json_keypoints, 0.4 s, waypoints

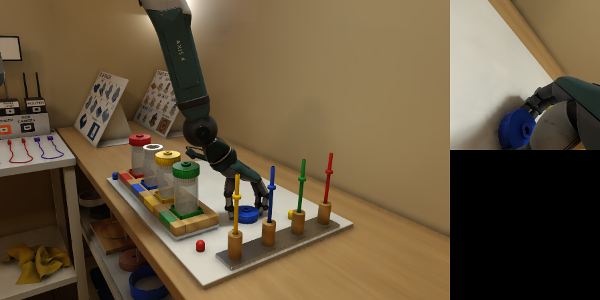R 602 -194 29, -4 -17 -98, 99 -11 -2, 55, tips 16 12 124, 21 83 125, 4 82 125. Base. Camera 137 -797 418, 53 80 -30, 84 -55 2
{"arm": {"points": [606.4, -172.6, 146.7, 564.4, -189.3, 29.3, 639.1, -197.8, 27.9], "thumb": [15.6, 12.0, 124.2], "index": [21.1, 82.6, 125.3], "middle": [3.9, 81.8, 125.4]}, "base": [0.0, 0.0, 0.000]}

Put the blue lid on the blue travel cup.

{"arm": {"points": [606.3, -172.7, 146.5, 572.5, -190.4, 29.0, 630.3, -197.0, 27.8], "thumb": [15.5, 22.7, 123.3], "index": [21.1, 76.6, 124.4], "middle": [4.1, 77.8, 124.5]}, "base": [-0.2, 0.0, 0.000]}
